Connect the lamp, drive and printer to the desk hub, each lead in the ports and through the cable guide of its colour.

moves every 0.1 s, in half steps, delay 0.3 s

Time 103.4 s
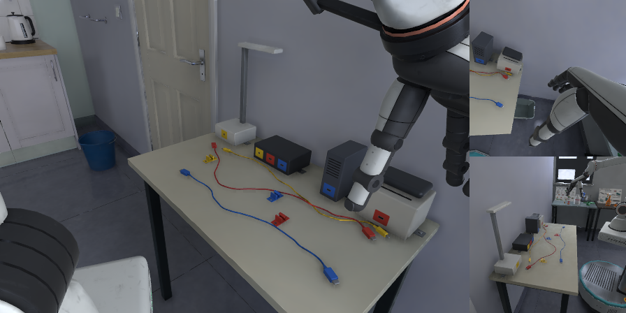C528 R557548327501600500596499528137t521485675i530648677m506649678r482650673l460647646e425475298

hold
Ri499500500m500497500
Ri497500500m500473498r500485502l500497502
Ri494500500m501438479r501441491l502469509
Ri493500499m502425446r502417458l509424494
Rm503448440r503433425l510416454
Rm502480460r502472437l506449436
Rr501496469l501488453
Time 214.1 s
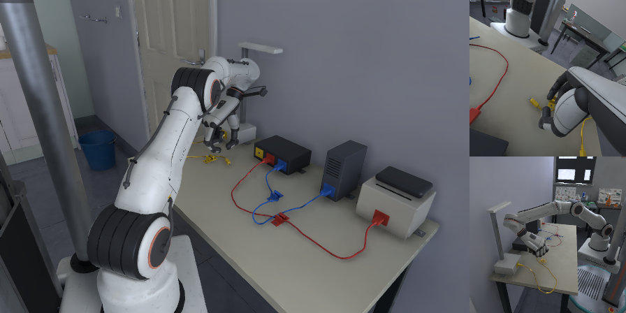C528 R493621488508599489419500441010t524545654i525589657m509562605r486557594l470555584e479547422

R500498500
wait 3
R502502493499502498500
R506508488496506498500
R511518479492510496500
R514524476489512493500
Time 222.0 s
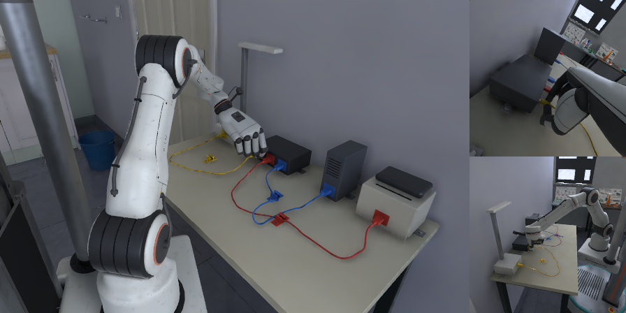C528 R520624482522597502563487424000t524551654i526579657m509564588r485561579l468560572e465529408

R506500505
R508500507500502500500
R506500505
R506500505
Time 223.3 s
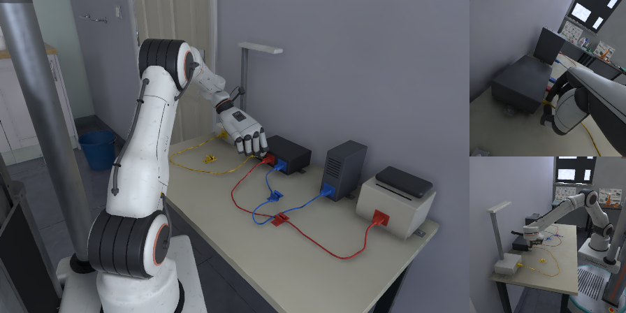C528 R521624484523597502561487422000t523551654i526580658m509564588r485561579l468560572e465531410

Rt500496500i499506499m500499506r500498505l501498505
Rt501498500i499506499m500497510l500498504
Rt501499501i499503500m500498512r500497509l501497507
Rt501499501m499500509r500499506l501499503
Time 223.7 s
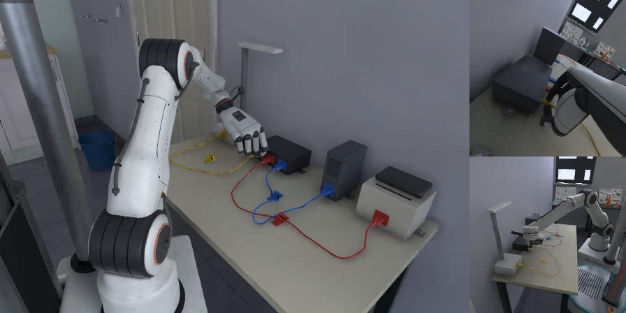C528 R521624484523597502561487422004t523548654i526583657m509564589r485561579l468559572e465531410

Rm499501506r500500505l501500502
R500496497r500500503l501500502
R499486498m500500502r500500503
R493474498r500500503l500500502
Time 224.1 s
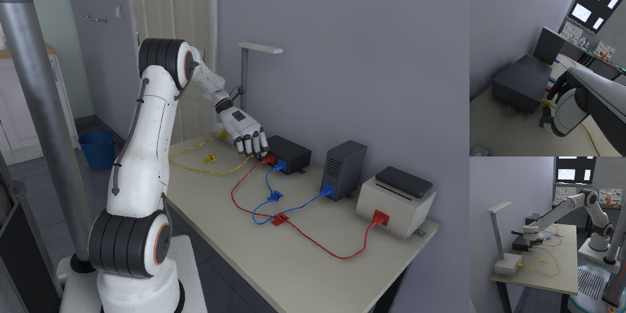C528 R521624484523597501561487422008t524546655i525588657m509561602r486558589l469556579e465531410

R470468498503494500500r500499502l500500502
R442472497504488499500m500501501r500499502l500500502
R406486500507482499500l501500502
R380500502509476498500l501500502
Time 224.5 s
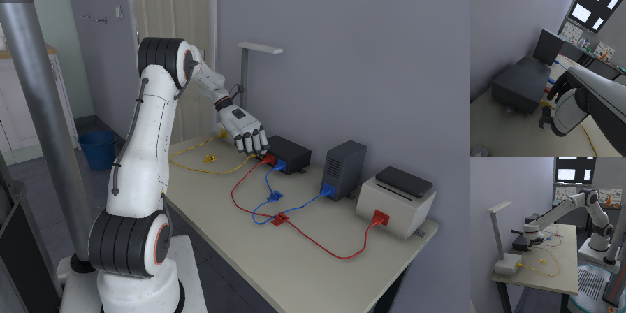C528 R520622484523597502561487422008t524546655i525588657m509561604r486558592l469556581e465530409

R369508501510474500500
R369508501510474500500l500499501
R370508502510474503500
R370508502510472503500
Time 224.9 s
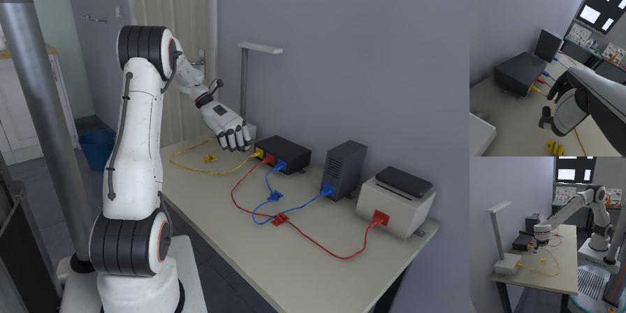C528 R502619485523597510571490430008t524546655i525588657m509562605r486557594l470556584e456523402

R370508502511472504500l501500500
R373506503511474504500
R391506504508478504500
R413506502505482504500
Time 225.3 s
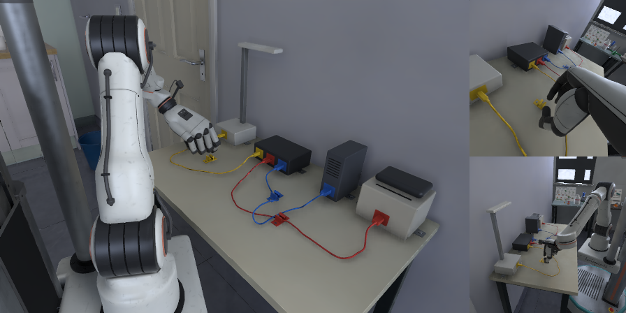C528 R469621486520595523585495448008t524546655i525588657m509562605r486557594l469555585e445518393

R440504501504486505500
R464502500504492505500
R486500501
hold
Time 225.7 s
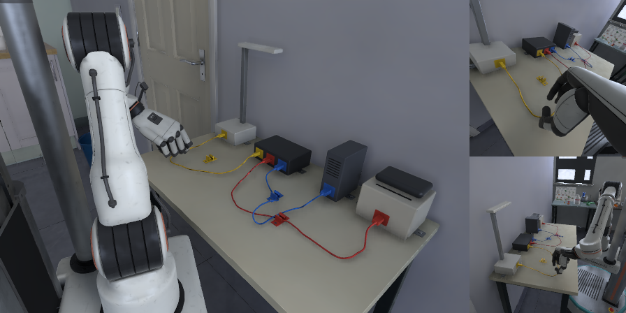C528 R448622487515594530592498460008t524546655i525588657m509562605r486557594l470555584e440518391

hold
R502498499
hold
hold
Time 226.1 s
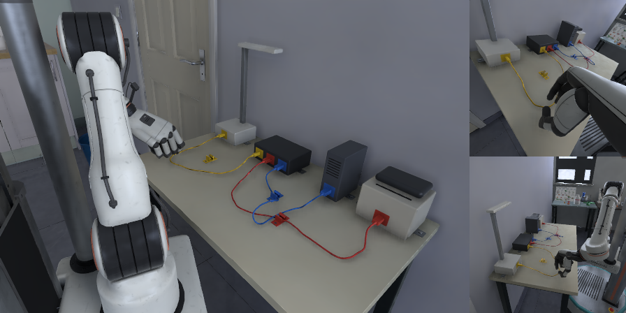C528 R443623488513594532593500463008t524546655i525588657m509562605r486557594l470555584e439518390

hold
hold
hold
R504498499
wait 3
R502502503500496500500
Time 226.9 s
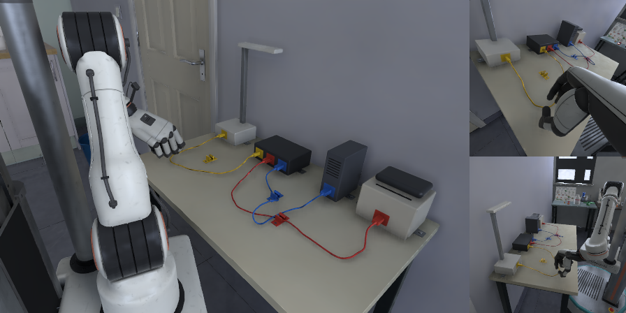C528 R444623488512594532593500463008t524546655i525588657m509562605r486557594l470555584e439518390

R507506509500492500500
R512512519500486500500
R514516525500482500500
R512522519500486500500
R506526508500492500500
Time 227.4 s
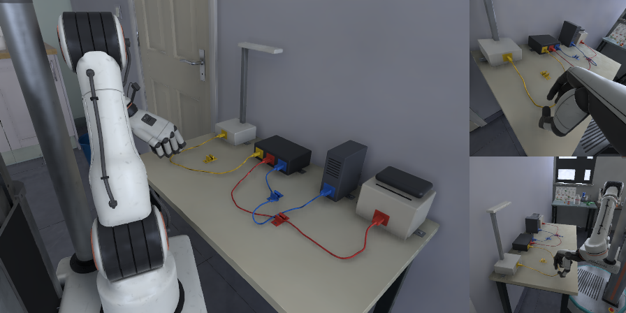C528 R444623489512594532594500466008t524546655i525588657m509562605r486557594l470555584e439518390

R501524502
R502518499
R502508499
hold
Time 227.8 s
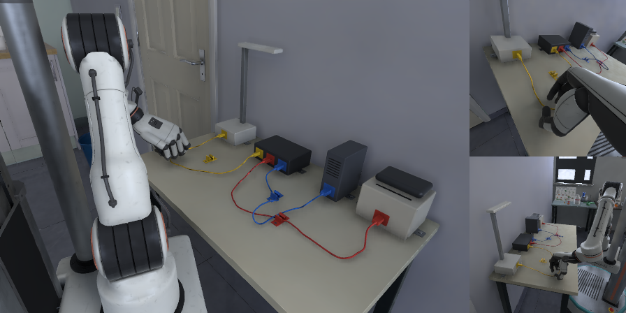C528 R446629493508594533597500476008t524546655i525588657m509562605r486557594l470555584e439519392

hold
Rt500504500i501495500
hold
Rt500504500i501495500
Ri500495500
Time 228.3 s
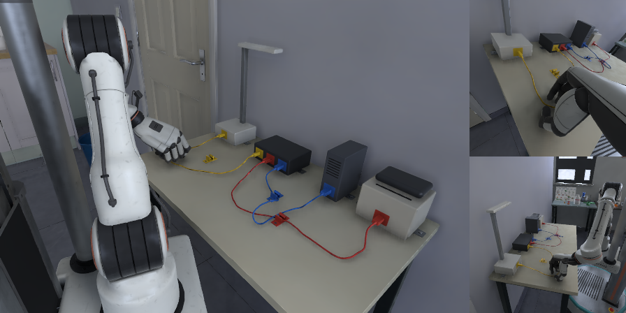C528 R446630493508594533597500476007t524546654i525587657m509562605r486557594l470555584e439519392

Rt499502500i500495500
Rt499503500i500495500
Rt500503500i501495500
Rt500503500i501495500
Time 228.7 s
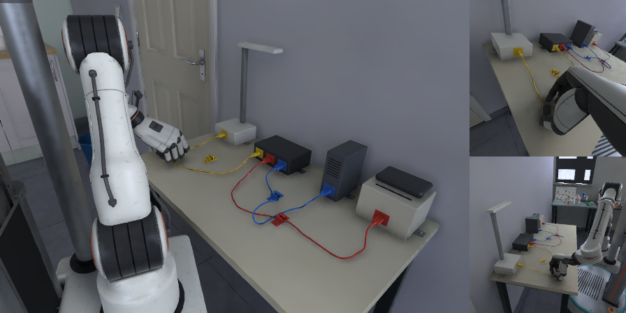C528 R446630493508594533597500476000t525550654i526581657m509562605r486557594l470555584e439519392

Rt500503501
Rt500503501
Rt500503501
Rt499504500
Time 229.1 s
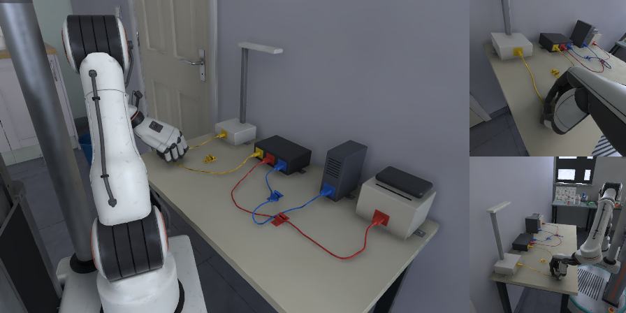C528 R446631493508594533597500476000t525554654i527575657m509562605r486557594l470555584e439519392

Rt499504500
Rt499504500i500495499
Rt499504500
Rt500501499i500498499
Rt500505498i501495497m500500498r500500497l500500498
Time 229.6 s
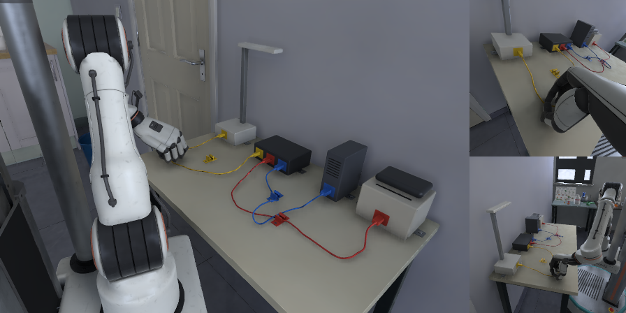C528 R446630493508594533597500476000t525557655i526575658m509562605r486557594l470555584e439519392

Rt501508496i502492495m500500495r500500496l501500496
Rt501509496i502491495r500500496
Rm500500495r500500496l501501496
Rm500500496r500500496l501501496
Rm500500496r500501496
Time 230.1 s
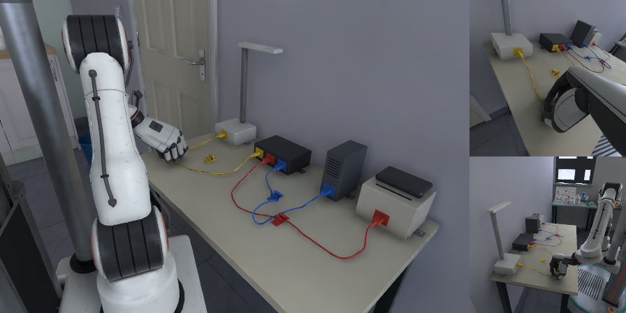C528 R446630493508594533597500476000t525557655i527574657m509562601r486557590l470556581e439519392

Rm500500496r500501496l500501497
R502496499m500500496r500501496l500501497
R502486499m500500496r500501496l500501497
R510470497500494500500t500508496i501492495m500500496r500501497l500501497
